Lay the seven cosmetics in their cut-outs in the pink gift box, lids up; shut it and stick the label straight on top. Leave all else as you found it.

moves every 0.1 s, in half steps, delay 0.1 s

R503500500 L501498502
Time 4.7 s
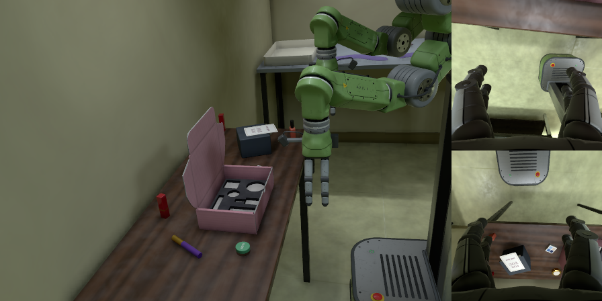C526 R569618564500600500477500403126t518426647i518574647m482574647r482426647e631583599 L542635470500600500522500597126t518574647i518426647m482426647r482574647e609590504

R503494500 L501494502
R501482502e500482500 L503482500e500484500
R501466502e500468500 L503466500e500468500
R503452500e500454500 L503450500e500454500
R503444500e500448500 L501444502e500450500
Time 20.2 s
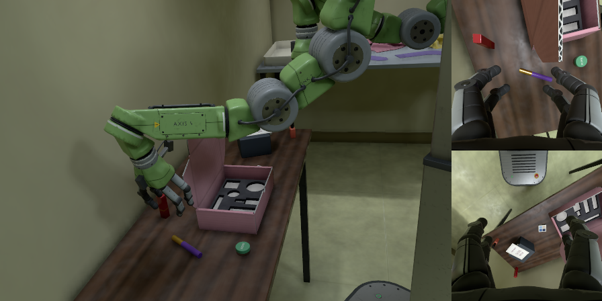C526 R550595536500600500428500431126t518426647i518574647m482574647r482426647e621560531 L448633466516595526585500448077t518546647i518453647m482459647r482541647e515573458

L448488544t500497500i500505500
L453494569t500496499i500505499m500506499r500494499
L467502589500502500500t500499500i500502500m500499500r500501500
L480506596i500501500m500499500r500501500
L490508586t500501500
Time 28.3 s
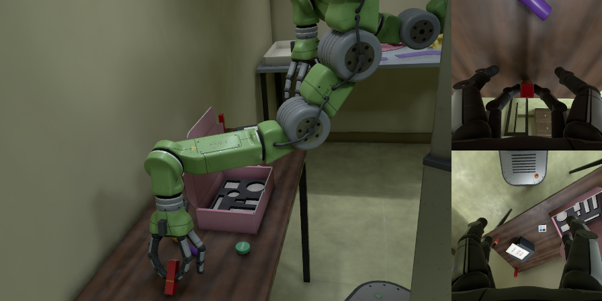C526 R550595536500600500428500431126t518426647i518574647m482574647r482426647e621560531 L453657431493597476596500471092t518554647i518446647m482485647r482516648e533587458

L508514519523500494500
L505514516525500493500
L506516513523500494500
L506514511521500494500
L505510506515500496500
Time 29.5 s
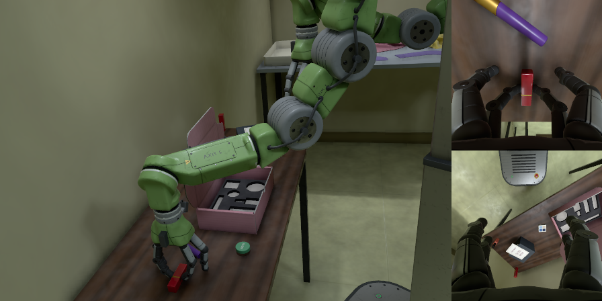C526 R550595536500600500428500431126t518426647i518574647m482574647r482426647e621560531 L455662436500600500596500471092t518554647i518446647m482485647r482516648e528585455

Lm500495499
Lm500494499r500512502
Lm500492501r500512502
Lm500491501r500512501
Lm500492501r500512501
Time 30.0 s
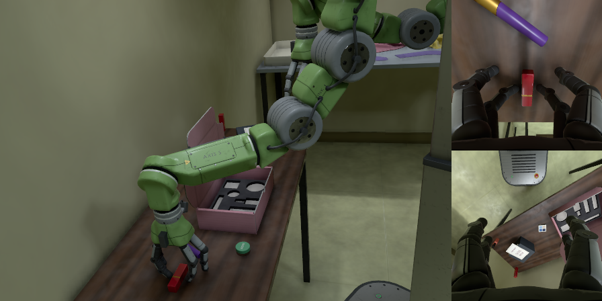C526 R550595536500600500428500431126t518426647i518574647m482574647r482426647e621560531 L454662436500600500596500471092t518554647i518446647m482476647r482529650e528585455

Lr500512501
Lm500498500r500512500
Lr500512500
Lr500512500
Lr500512499
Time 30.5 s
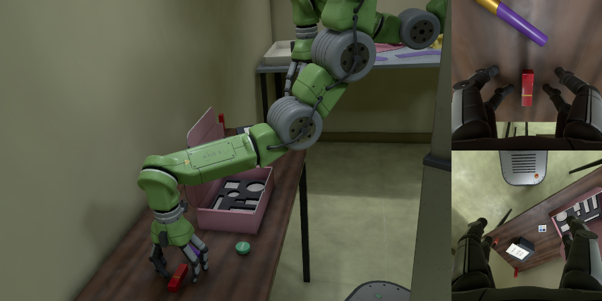C526 R550595536500600500428500431126t518426647i518574647m482574647r482426647e621560531 L454662436501600500596499471092t518554647i518446647m482470647r482541650e528585455

Lr500512499
L504496502r500512498
L503488500r500512498
L502476499501498502500r500512498
L500466497501492502500m500499500r500512497
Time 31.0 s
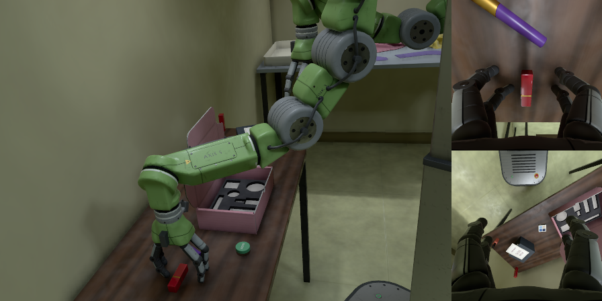C526 R550595535500600500428500431126t518426647i518574647m482574647r482426647e621560531 L455661436501600500596499471092t518554647i518446647m482470647r482559649e529585455

L498466494500480503500r500511497
L499474493500468503500m500499499r500509497
L498480491501462502500r500507498
L497484490501460502500r500505499
L497488490503460503500r500504499
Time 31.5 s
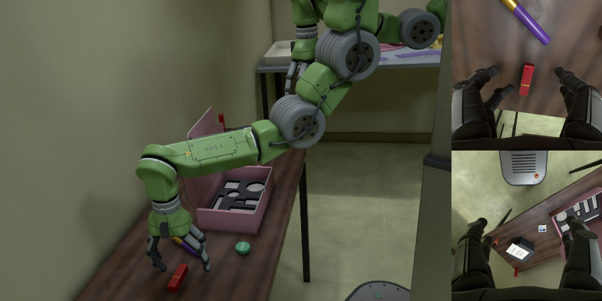C526 R550595536500600500428500431126t518426647i518574647m482574647r482426647e621560531 L454655435499600500600501494092t518554647i518446647m482469647r482573645e529584454

L498490491503460503500r500503499
L498488491503460503500r500504499
L500488490501460502500
L498490488501460502500e499502496
L497490490503462503500r500503499e497502497
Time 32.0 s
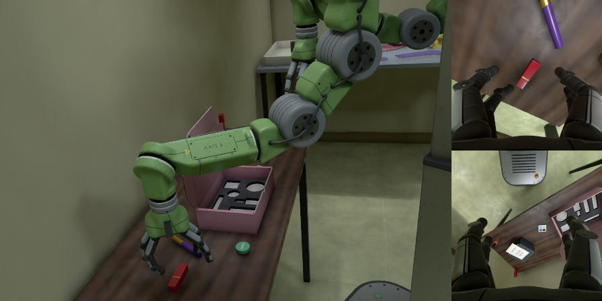C526 R550595536500600500428500431126t518426647i518574647m482574647r482426647e621560531 L453652432496600501595503530092t518554647i518446647m482469646r482579644e529583453

L497488490503462503500r500503499e499500496
L498488491503460503500r500503499e499496496
L498488491504460502500r500503499e497496497
L498488491504460502500r500503499e496496495
L497488490504460502500e496496495
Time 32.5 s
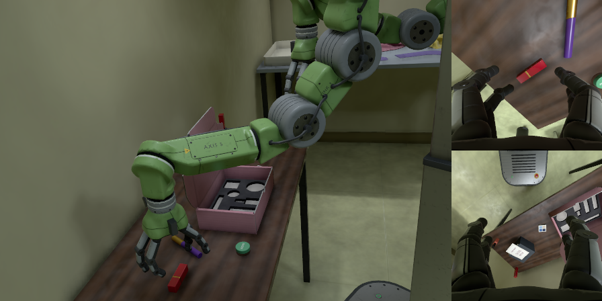C526 R550595536500600500428500431126t518426647i518574647m482574647r482426647e621560531 L451650430494600502579504561092t518554647i518446647m482469646r482583642e529583452

L498488488504462502500e497498497
L498488488504462502500
L498488491503460500500
L498490491503460500500
L498490491504464502500
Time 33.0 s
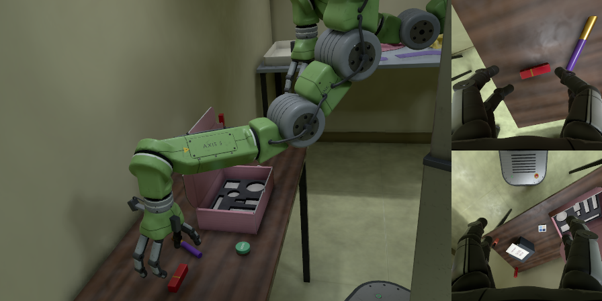C526 R550595535500600500428500431126t518426647i518574647m482574647r482426647e621560531 L450647427492600503552502585092t518554647i518446647m482469646r482584642e528582451

L498490491503468503500
L501492494501474502500
L502494496503482500500
L500496497503488500500
L502496499
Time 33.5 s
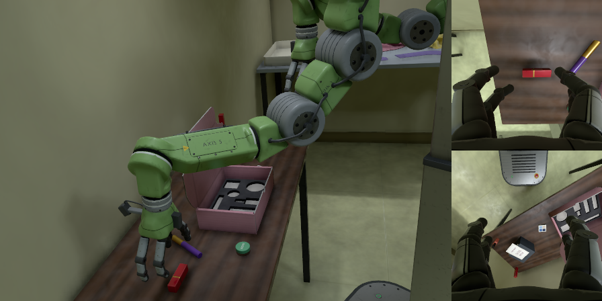C526 R550595536500600500428500431126t518426647i518574647m482574647r482426647e621560531 L449646426490599504531500595092t518554647i518446647m482469646r482584642e528581451

hold
hold
hold
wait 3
L500504500
L500510500
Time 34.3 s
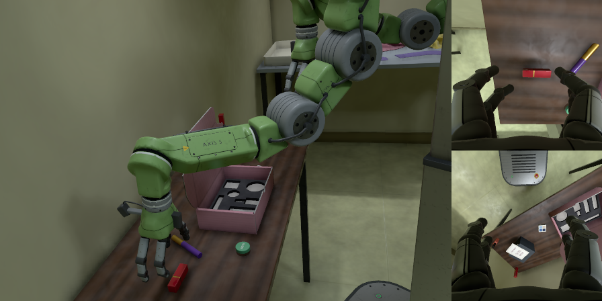C526 R550595536500600500428500431126t518426647i518574647m482574647r482426647e621560531 L449646425490599504529500596092t518554647i518446647m482469646r482584642e528581451

L500520500
L498530501498502501500
L498540501
L497544503
L498542501
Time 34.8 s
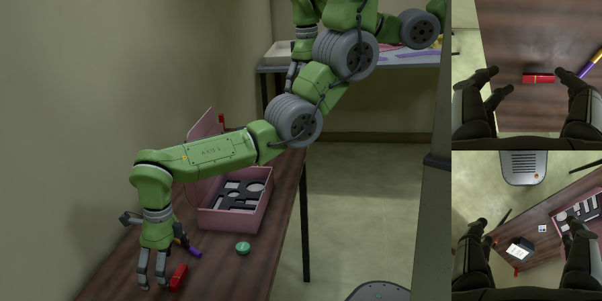C526 R550595536500600500428500431126t518426647i518574647m482574647r482426647e621560531 L448655426490599503530500595092t518554647i518446647m482469646r482584642e526582450

L498536501
L501526502
L500514500
L503506500
L503502500
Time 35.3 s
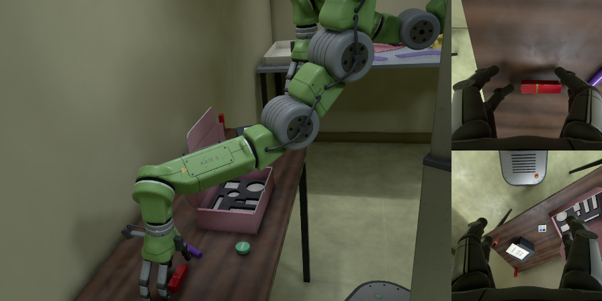C526 R550595536500600500428500431126t518426647i518574647m482574647r482426647e621560531 L447661426490599503530500595092t518554647i518446647m482469646r482584642e525583450

hold
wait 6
Lt500497500i500511501m500505502r500492504
Lr500494503
Li500510500m500506501r500494502
Li500506499m500508500r500497501
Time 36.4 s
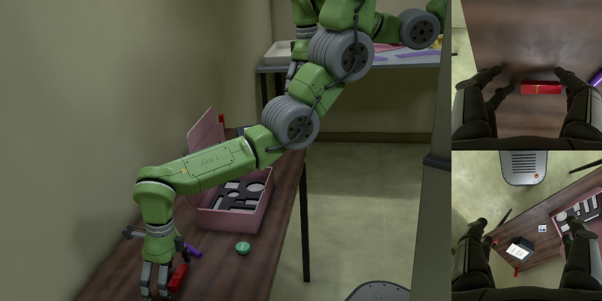C526 R550595536500600500428500431126t518426647i518574647m482574647r482426647e621560531 L447661426489599503530500595081t518552647i518455647m482472648r482579644e525583450

Lm500508499r500497501
Lm500508499r500496501
Lm500508499
Lm500507499r500497500
Lr500497500
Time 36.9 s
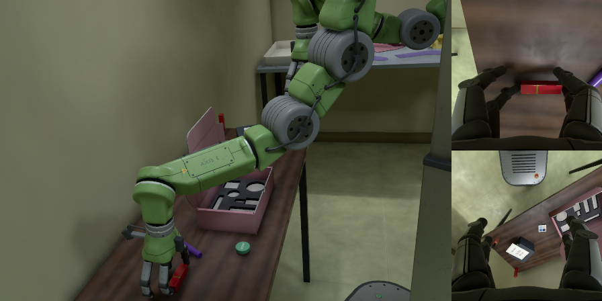C526 R550595536500600500428500431126t518426647i518574647m482574647r482426647e621560531 L447661426489599503530500595077t518551647i518459646m482483647r482573646e525583450

Lm500504500r500496501
Lm500505499r500493502
Lm500507498r500491502
Lm500509497r500490503
L502494499m500510496r500488503
L503486500m500511496r500488503
L503472500499500498500
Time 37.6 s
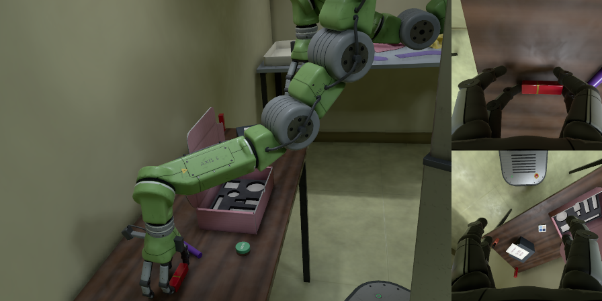C526 R550595536500600500428500431126t518426647i518574647m482574647r482426647e621560531 L447661426489599503530500595077t518551647i518459646m482485647r482571646e525583450

L508462504499502498500
L524458517499516498500
L542462530499530498500
L556470537499538498500
L558476540500540497500
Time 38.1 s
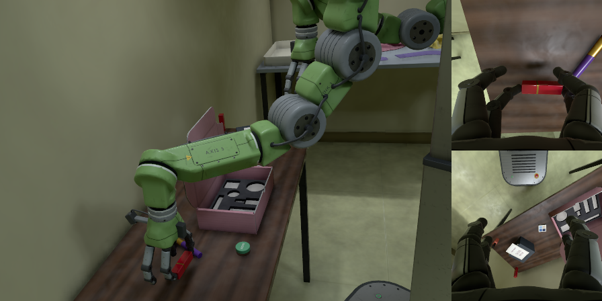C526 R550595536500600500428500431126t518426647i518574647m482574647r482426647e621560531 L453652430491600503543501590077t518551647i518459646m482485647r482571646e533584454

L558480540500540497500
L557480539499540498500
L557482541500540497500
L554482544500540497500
L549482545500540497500
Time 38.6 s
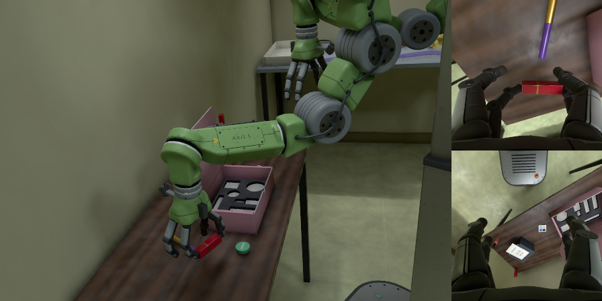C526 R550595535500600500428500431126t518426647i518574647m482574647r482426647e621560531 L467647441494600505572501570077t518551647i518459646m482485647r482571646e547585459

L545484549500540497500
L539486551500540497500e534504511
L536488553502540499500e532508510
L533488556502540499500
L527490558502540499500
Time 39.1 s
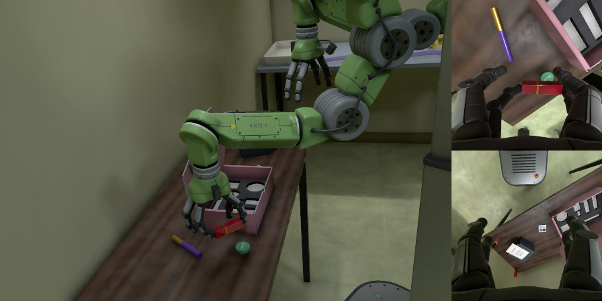C526 R550595536500600500428500431126t518426647i518574647m482574647r482426647e621560531 L478643454497600506592501540077t518551647i518459646m482485647r482571646e557586462

L522492562502540499500
L519494565503540497500
L513494567504540499500
L513494570504540499500
L511494568503540500500
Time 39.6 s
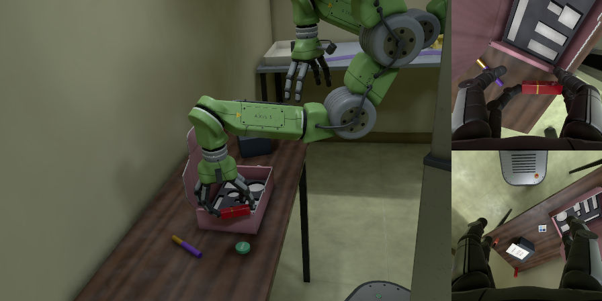C526 R550595536500600500428500431126t518426647i518574647m482574647r482426647e621560531 L482642470500600508600499505077t518551647i518459646m482485647r482571646e559586463

L510496566503538500500
L508496561503534500500
L509496552503528500500
L506496536503520500500
L503498523503512500500
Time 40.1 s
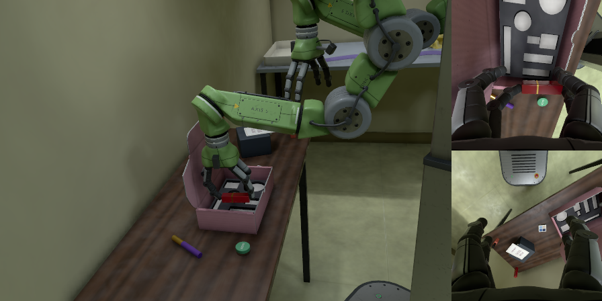C526 R550595536500600500428500431126t518426647i518574647m482574647r482426647e621560531 L485641486503600509597500475077t518551647i518459646m482485647r482571646e558586463

L502498509502506499500
L501498502
hold
hold
hold
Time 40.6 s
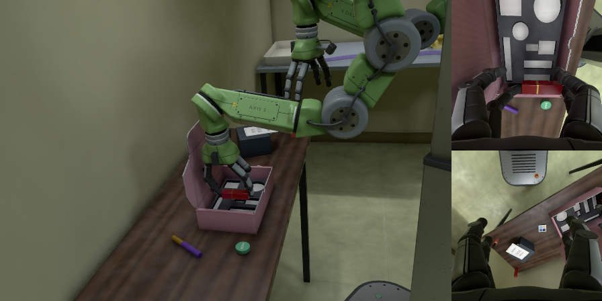C526 R550595536500600500428500431126t518426647i518574647m482574647r482426647e621560531 L485641488504599509596499471077t518551647i518459646m482485647r482571646e557586463

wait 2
L502504499e504490499
L502510496
L501520494501500502500
L499530493
L501536492
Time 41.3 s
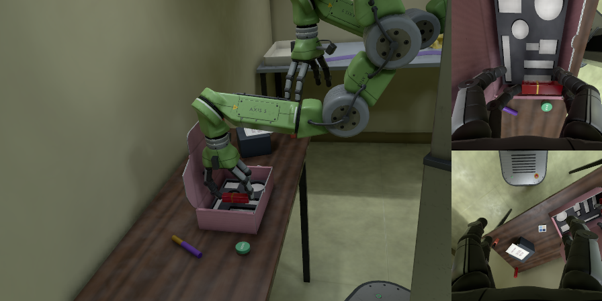C526 R550595536500600500428500431126t518426647i518574647m482574647r482426647e621560531 L484645487503599510596500471077t518551647i518459646m482485647r482571646e557585463

L502538493
L503532495498498501500
L503524497
L503516497
L503510500
